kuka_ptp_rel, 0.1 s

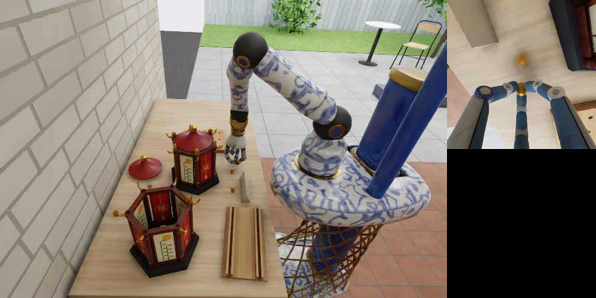R joints 13 50 -37 129 75 28 -57, 293 -250 36, -1 -1 -100, 58 -82 0, 12, tips 0 -15 146, 12 7 146, -11 7 146. Torso joints 591. Base. Camera 523 616 765, -16 -79 -60, -99 16 4

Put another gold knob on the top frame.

GRIP(0.0)
